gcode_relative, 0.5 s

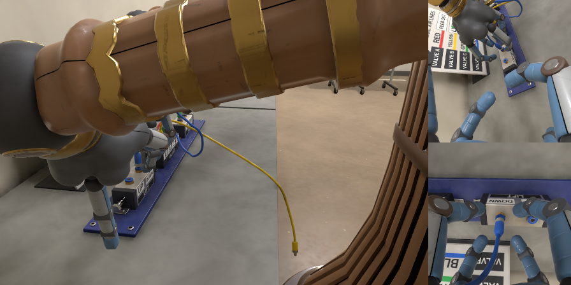R 648 191 92, 13 -5 -99, 70 71 5, 68, tips 0 -44 179, 41 0 178, -1 43 179, -43 0 179. L 589 411 215, 21 -85 -49, -97 -23 -2, 28, tips 0 24 162, 137 0 165, 0 -23 163, -143 0 160. Base. Camera 359 855 414, 15 -91 -38, -99 -16 0

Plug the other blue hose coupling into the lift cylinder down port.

T1 G91 G1 X0.5 Y0.8 Z34.9 A0.0 B0.0 C0.0 S69.7
T2 G91 G1 X0.0 Y0.0 Z0.0 A0.0 B0.0 C0.0 S27.9
